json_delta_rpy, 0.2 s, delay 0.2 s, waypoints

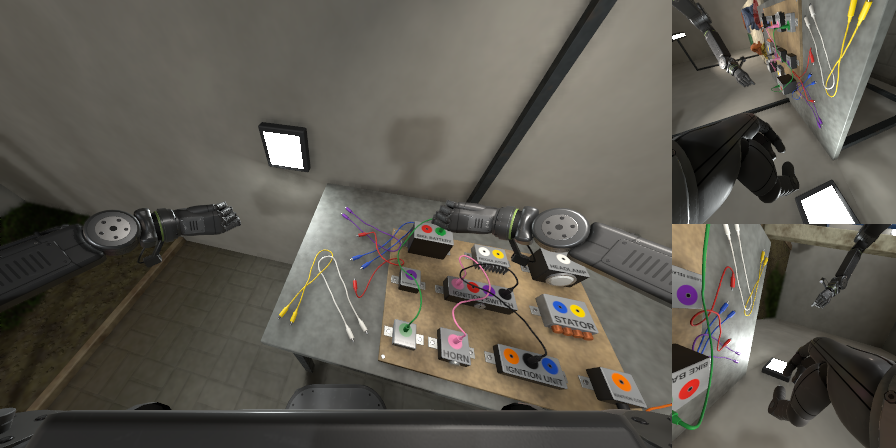R 492 -258 223, 85 12 -52, -13 99 1, 7, tips 15 25 91, 15 54 92, 5 37 62, -9 34 55, -18 33 50. L 491 259 220, 86 -13 -50, 15 99 0, 7, tips 14 -26 91, 15 -53 92, 5 -37 62, -8 -34 56, -18 -33 50. Base. Head 0 50. Camera 129 1 622, 64 0 -77, 0 -100 0

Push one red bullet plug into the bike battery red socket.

{"right": {"position": {"x": 12.9, "y": 12.1, "z": -3.9}, "rotation": {"roll": -1.4, "pitch": 10.4, "yaw": -11.2}, "thumb": {"thumb_x": 0.0, "thumb_y": -0.3, "thumb_z": 0.2}, "index": {"index_x": 0.6, "index_y": 0.8, "index_z": 0.0}, "middle": {"middle_x": 0.0, "middle_y": 0.2, "middle_z": 0.2}, "ring": {"ring_x": 0.0, "ring_y": -0.4, "ring_z": -0.1}, "little": {"little_x": 0.4, "little_y": 0.0, "little_z": -0.5}}, "left": {"position": {"x": 0.8, "y": -0.9, "z": -0.1}, "grip": 0.09, "thumb": {"thumb_x": 0.0, "thumb_y": 0.5, "thumb_z": 0.0}, "index": {"index_x": -0.4, "index_y": -0.2, "index_z": 0.4}, "middle": {"middle_x": 0.0, "middle_y": 0.0, "middle_z": 0.1}, "ring": {"ring_x": 0.0, "ring_y": 0.0, "ring_z": 0.1}, "little": {"little_x": 1.1, "little_y": 0.0, "little_z": -0.4}}, "base": {"forward": 0.1, "left": -0.1, "turn_left": 0.0}, "head": {"pan": -0.1, "tilt": 0.0}}
